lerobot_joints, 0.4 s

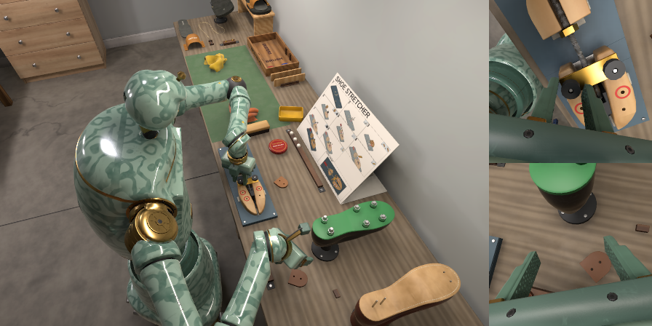R joints 68 75 -60 136 83 -74 -127, 474 -246 120, 50 29 -82, 50 -87 0, 84. L joints 90 29 -89 132 116 -115 17, 348 82 68, 1 0 -100, 84 -55 0, 31. Torso joints 230. Base. Camera 292 -664 1015, 7 66 -75, 99 -15 -4
{"right_j1.pos": 67.9, "right_j2.pos": 74.9, "right_j3.pos": -60.2, "right_j4.pos": 136.2, "right_j5.pos": 83.2, "right_j6.pos": -73.8, "right_j7.pos": -126.7, "right_grip.pos": 76, "left_j1.pos": 90.2, "left_j2.pos": 29.3, "left_j3.pos": -89.0, "left_j4.pos": 132.0, "left_j5.pos": 115.8, "left_j6.pos": -114.7, "left_j7.pos": 17.1, "left_grip.pos": 28, "t1.pos": 229.6, "forward.pos": 0.0, "left.pos": 0.0, "turn_left.pos": 0.0}

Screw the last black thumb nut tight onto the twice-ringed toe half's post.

{"right_j1.pos": 67.8, "right_j2.pos": 74.8, "right_j3.pos": -60.3, "right_j4.pos": 136.1, "right_j5.pos": 83.0, "right_j6.pos": -73.8, "right_j7.pos": -126.7, "right_grip.pos": 76, "left_j1.pos": 96.8, "left_j2.pos": 29.1, "left_j3.pos": -95.5, "left_j4.pos": 131.8, "left_j5.pos": 113.7, "left_j6.pos": -105.8, "left_j7.pos": 67.7, "left_grip.pos": 28, "t1.pos": 230.3, "forward.pos": 0.0, "left.pos": 0.0, "turn_left.pos": 0.0}
